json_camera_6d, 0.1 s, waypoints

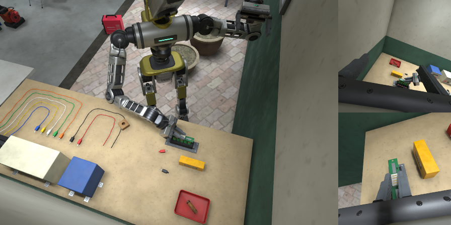R 70 121 1030, 75 52 41, -31 82 -48, 15. L 338 -331 802, -17 94 -31, -98 -17 3, 110. Base. Camera 1053, -2 -52 -85
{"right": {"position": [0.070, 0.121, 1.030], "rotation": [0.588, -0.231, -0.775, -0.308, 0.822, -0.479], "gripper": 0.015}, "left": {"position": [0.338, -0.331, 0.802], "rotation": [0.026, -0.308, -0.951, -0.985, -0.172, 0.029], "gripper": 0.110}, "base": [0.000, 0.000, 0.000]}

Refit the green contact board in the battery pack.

{"right": {"position": [0.069, 0.123, 1.033], "rotation": [0.596, -0.231, -0.769, -0.311, 0.817, -0.486], "gripper": 0.001}, "left": {"position": [0.338, -0.331, 0.802], "rotation": [0.026, -0.308, -0.951, -0.985, -0.173, 0.029], "gripper": 0.110}, "base": [0.000, 0.000, -0.001]}
